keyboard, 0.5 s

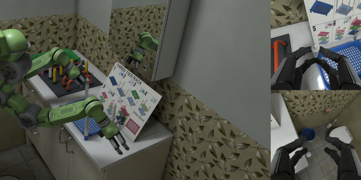R 80 1002 1048, 61 79 -7, 23 -26 -94, 49, tips 19 -32 146, 18 33 147, -18 32 147, -18 -33 147. L -165 992 1540, 59 77 22, 32 2 -95, 12, tips 19 13 144, 18 -16 145, -18 -5 146, -18 4 145. Base. Camera 1142, 8 54 84, 99 -14 0

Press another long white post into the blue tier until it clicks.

R> d1 w1 L> d1 r8 z8 thumb 1 27 13 index 0 -37 20 middle 0 -37 24 ring 0 37 23
